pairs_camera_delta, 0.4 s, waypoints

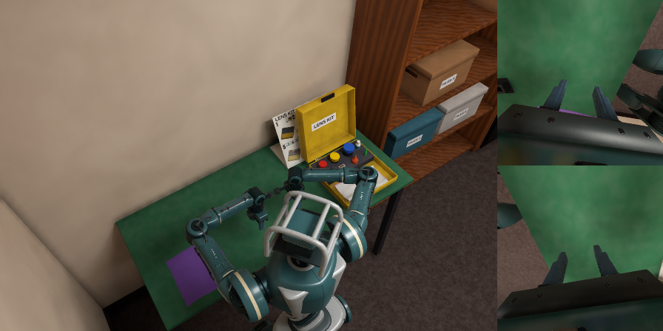R 215 175 1956, 7 64 77, -51 -64 58, 50. L 42 262 1900, 6 65 76, 51 63 -58, 50. Base. Camera 1764, -7 -64 -77

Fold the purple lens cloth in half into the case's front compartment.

R: position x=-1 y=+0 z=+0 | L: position x=-1 y=+0 z=+0 rotation rx=+0.0 ry=+0.1 rz=-0.1 | base forward=+1 left=+62 turn_left=-0.1
